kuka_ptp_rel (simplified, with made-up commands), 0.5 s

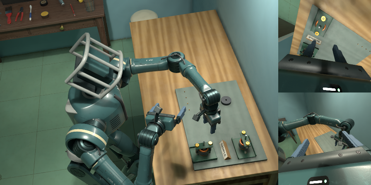R joints 60 28 -14 123 -86 78 -11, 385 -50 432, 22 94 -25, 96 -17 21, 110. L joints 95 15 -86 69 -87 97 -90, 542 60 190, 0 0 -100, -58 82 0, 57. Torso joints 358. Base. Camera 596 -992 1635, -22 63 -75, 97 23 -10

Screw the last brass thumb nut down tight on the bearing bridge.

L: PTP_REL {A1 2.70, A2 5.37, A3 1.84, A4 4.63, A5 2.33, A6 3.66, A7 -0.29}
L: GRIP(79.6)
